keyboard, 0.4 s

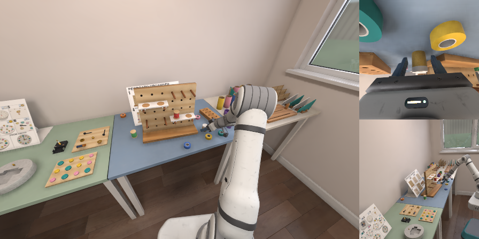R 190 590 683, -51 71 49, -70 -1 -71, 62. Base. Head -5 37. Camera 614, 0 60 80, 100 0 0

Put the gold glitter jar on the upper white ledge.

> r1 x50
